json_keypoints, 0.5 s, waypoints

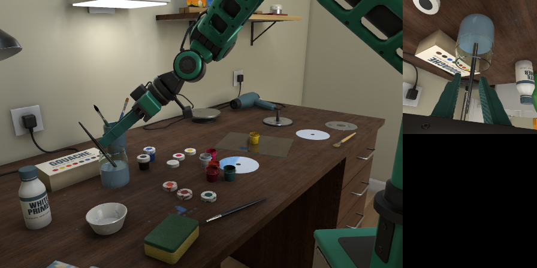R 616 629 125, -1 78 -63, -100 -2 0, 34. Camera -122 421 377, 95 -3 -32, -4 -100 -2
{"arm": {"points": [617.6, 536.0, 200.6, 642.9, 629.8, 125.3, 589.3, 628.9, 125.2]}}

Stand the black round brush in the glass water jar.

{"arm": {"points": [605.8, 474.7, 224.9, 628.7, 567.0, 147.0, 575.2, 564.3, 146.5]}}
